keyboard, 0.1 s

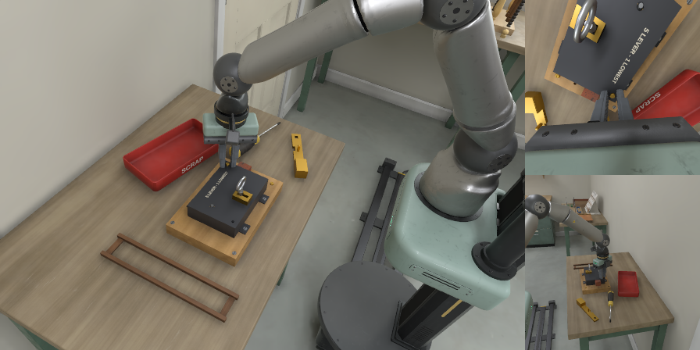R -9 586 602, 0 100 0, -99 0 -17, 14. Camera 665, 9 72 69, 99 -12 0

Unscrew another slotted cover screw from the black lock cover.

> f1 e11
